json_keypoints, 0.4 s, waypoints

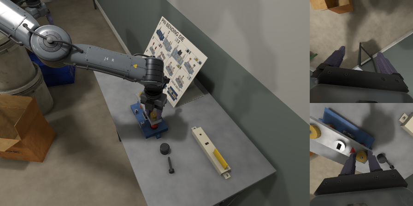R 479 -564 117, 0 0 -100, 58 -82 0, 38. L 220 220 213, 0 0 -100, 84 54 0, 94. Base. Camera 215 -1030 818, 32 56 -76, 86 -51 -1
{"right": {"points": [478.5, -564.2, 237.1, 462.0, -540.7, 117.0, 495.5, -588.3, 117.2]}, "left": {"points": [220.1, 220.1, 332.6, 267.9, 250.8, 212.5, 172.2, 188.8, 212.7]}, "base": [0.0, 0.0, 0.000]}

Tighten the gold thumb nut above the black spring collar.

{"right": {"points": [477.8, -563.7, 237.1, 467.9, -549.6, 117.0, 488.2, -578.4, 117.1]}, "left": {"points": [220.3, 220.2, 332.7, 268.1, 250.8, 212.6, 172.4, 188.9, 212.9]}, "base": [0.1, 0.0, 0.000]}
